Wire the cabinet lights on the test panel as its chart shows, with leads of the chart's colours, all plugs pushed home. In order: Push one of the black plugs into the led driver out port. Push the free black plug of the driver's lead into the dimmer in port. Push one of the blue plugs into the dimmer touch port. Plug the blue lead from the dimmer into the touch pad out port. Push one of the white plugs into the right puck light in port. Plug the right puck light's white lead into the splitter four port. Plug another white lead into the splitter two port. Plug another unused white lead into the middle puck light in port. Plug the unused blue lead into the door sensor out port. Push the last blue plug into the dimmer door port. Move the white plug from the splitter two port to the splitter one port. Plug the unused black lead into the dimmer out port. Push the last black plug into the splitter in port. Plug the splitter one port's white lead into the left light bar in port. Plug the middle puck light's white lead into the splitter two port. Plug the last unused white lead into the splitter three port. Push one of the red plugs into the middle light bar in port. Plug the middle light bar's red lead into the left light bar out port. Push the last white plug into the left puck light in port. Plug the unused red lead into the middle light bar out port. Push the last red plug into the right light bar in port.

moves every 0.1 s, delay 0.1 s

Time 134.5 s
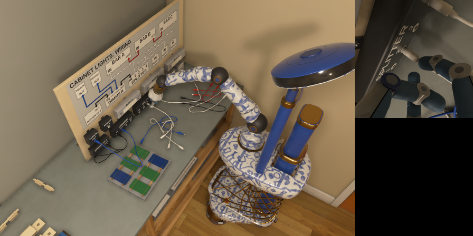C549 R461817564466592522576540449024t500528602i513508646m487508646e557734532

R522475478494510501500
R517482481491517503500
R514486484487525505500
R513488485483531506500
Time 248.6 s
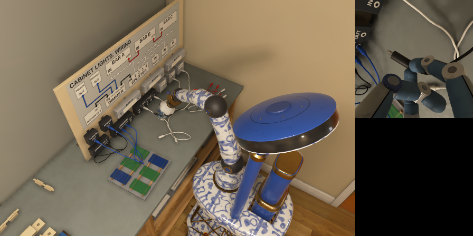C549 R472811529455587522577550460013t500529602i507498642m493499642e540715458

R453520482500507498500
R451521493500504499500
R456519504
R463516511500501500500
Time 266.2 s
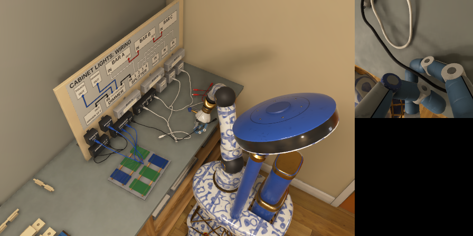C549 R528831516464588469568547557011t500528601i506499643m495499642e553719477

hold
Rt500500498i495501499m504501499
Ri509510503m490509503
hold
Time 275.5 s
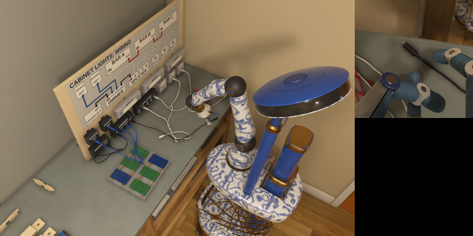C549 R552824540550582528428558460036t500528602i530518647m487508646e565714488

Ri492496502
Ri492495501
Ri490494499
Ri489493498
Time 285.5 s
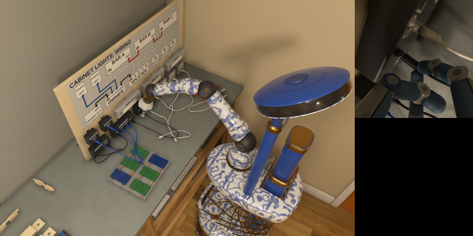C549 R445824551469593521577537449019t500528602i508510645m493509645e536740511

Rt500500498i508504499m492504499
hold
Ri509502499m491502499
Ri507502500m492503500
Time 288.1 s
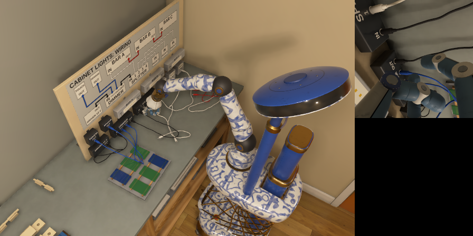C549 R458805533464592513507517402029t500528603i517510646m483510646e553721496

R504497492483532504500
R503497491484532504500
R503498491484531504500
R503499492483531503500
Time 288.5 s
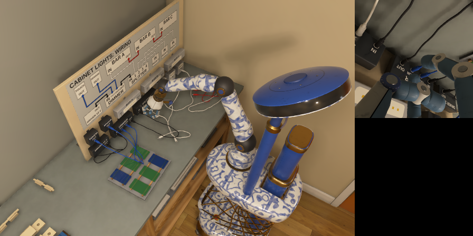C549 R460804529463592508467495406029t500528603i517510646m483510646e554720494

R503499492483531503500
R503499491483531502500
R503499492482532502500
R502499492482531501500
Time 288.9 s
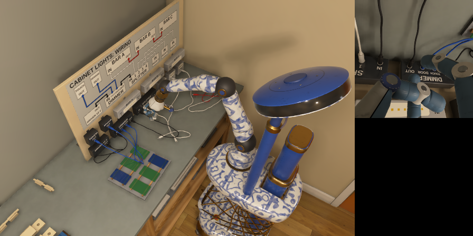C549 R461804526461592503430472434029t500528603i517510646m483510646e555718492

R501500492482531501500
R501500492483531500500
R501500492482531500500
R501500492482531500500
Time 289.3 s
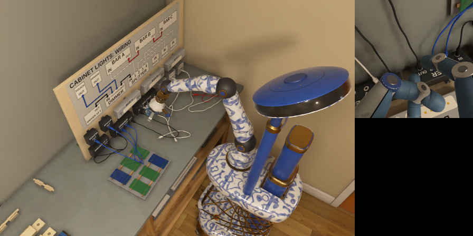C549 R461803522459591498410460482029t500528603i517510646m483510646e555718490

R501500492482531499500
R501500492482530499500
R500501492482530499500
R500501493481531498500
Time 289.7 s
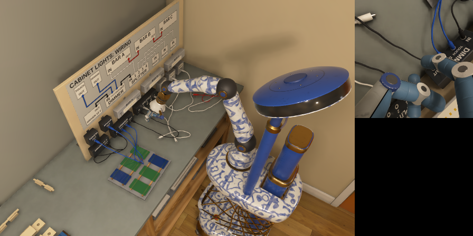C549 R462804518457590492416463540029t500528603i517510646m483510646e556717488

R500501492481530497500
R500501493481530497500
R499501493481530497500
R499501493481530496500
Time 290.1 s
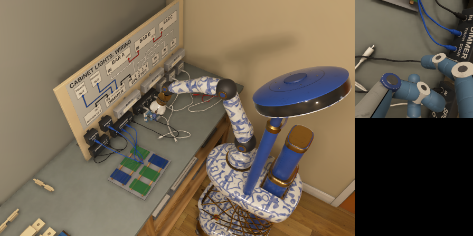C549 R461804515456589487443483580029t500528603i517510646m483510646e555717487

R499502493481530496500
R499502493481530496500
R499502493481530495500
R499503494480529494500
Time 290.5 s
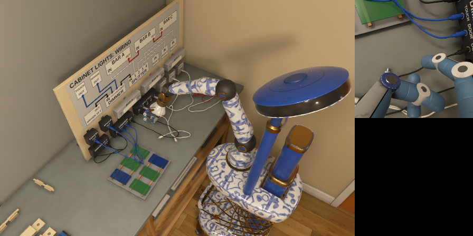C549 R461805512454587483478507597029t500528603i517510646m483510646e555717486

R499504493480529494500
R499504494480529494500
R499505493480529494500
R498506493480528493500
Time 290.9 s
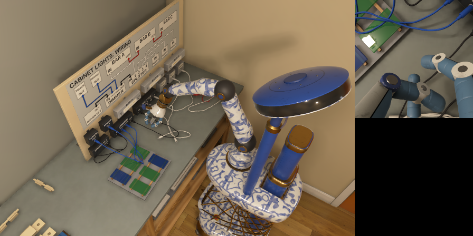C549 R460806509452585477527539588029t500528603i517510646m483510647e553718486

R498507493480528492500
R498508493482526492500
R498511492484523493500
R498516491488517495500e491504497
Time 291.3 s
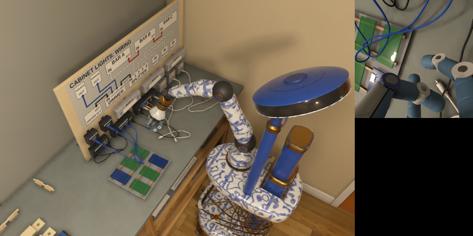C549 R459810505451583473562555557029t500528603i517510646m483510646e551719485

R498521490492511497500
R498525491496506499500
R499526495
R500517498500500500500
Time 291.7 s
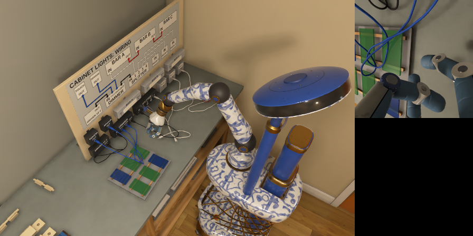C549 R458818502450582471571557541029t500528603i517510646m483510646e547720485

hold
hold
hold
Ri506504500m494503500
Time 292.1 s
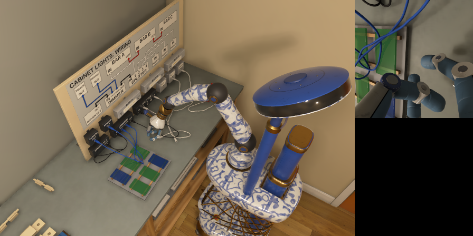C549 R458822501450582471571557541029t500528603i517510646m483510646e545722486

hold
hold
hold
R500500500
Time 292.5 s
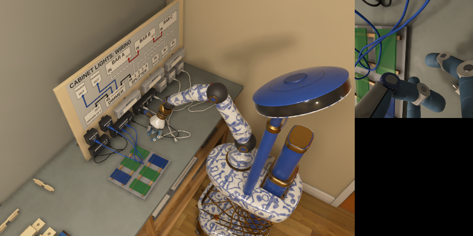C549 R458822501450582471571557541037t500528603i522513646m478513647e546722486

hold
hold
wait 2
R501512500
R502523501
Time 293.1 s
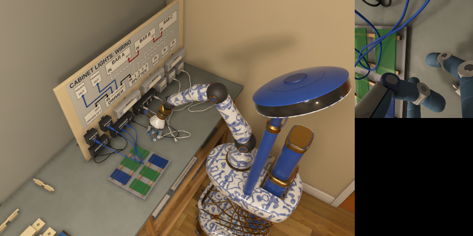C549 R458824501450582471571557541038t500528603i523513646m478513647e545722487

R505524504
R509519505
R512510507
R514504508
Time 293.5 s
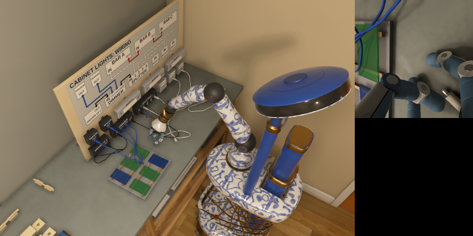C549 R462832503450582471571557541038t500528603i523513646m478513647e543724490

R516500509
R516499510i501500501
R516499510i501501501m499501500
R516500509
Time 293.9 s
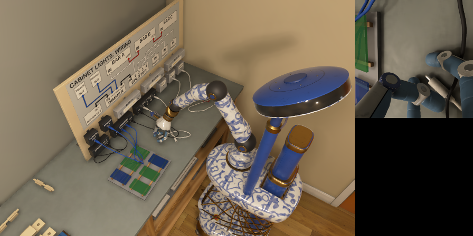C549 R468832507450582471571557541038t500528603i523513647m477513646e546723492

R516500510
R515500510i499500500
R515500509
R514500508i499500499
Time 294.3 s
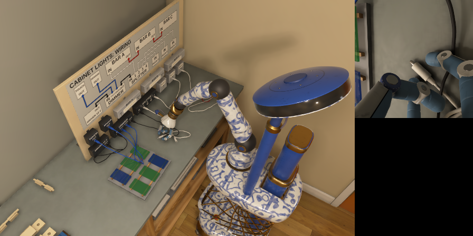C549 R475832511450582472571557541039t500528603i523513647m477513646e549721493

R511500506
R509500505
R505500503i501501500
hold
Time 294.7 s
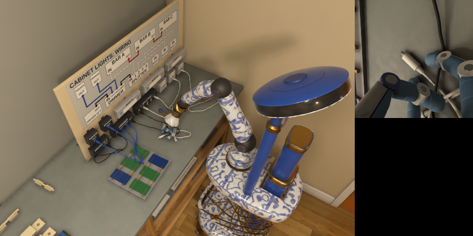C549 R479832513450582471571557541038t500528603i522513646m477513646e551721494

hold
hold
Rm501500501
Ri493496501m507496501
Rm509495501
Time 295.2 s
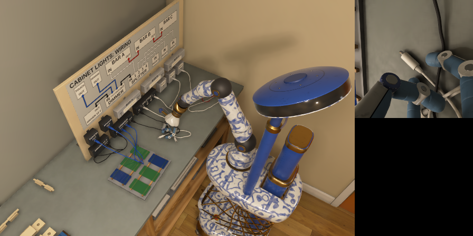C549 R479832513451582471571557541037t500528603i523513646m478513647e551721494

Ri494497500m509495501
Rm506497499
Rm501500499
Rm498501499
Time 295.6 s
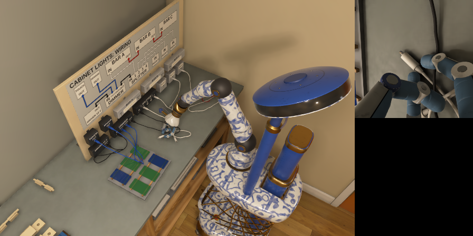C549 R479832513451582471571557541026t500528603i517509647m486508647e551721494

hold
hold
hold
hold
